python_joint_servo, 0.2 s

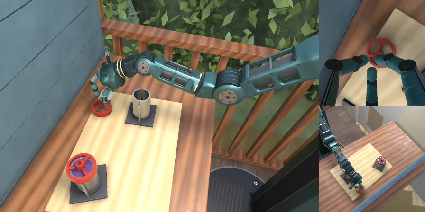R joints -5 38 63 14 -36 165, 743 81 105, 44 11 -89, -87 -21 -45, 15, tips 0 -16 152, 14 8 152, -14 8 152. Torso joints 722. Base. Camera 371 549 711, 19 -63 -75, -93 -36 6
arm.servo_j([-0.082, 0.671, 1.097, 0.243, -0.623, 2.885])
arm.gripper.move(0.015)
arm.move_thumb(0.000, -0.016, 0.152)
arm.move_index(0.014, 0.008, 0.152)
arm.move_middle(-0.014, 0.008, 0.152)
torso.move(0.722)
base.move(0.000, 0.000, 0.000)

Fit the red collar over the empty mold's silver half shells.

arm.servo_j([-0.082, 0.668, 1.100, 0.247, -0.619, 2.881])
arm.gripper.move(0.016)
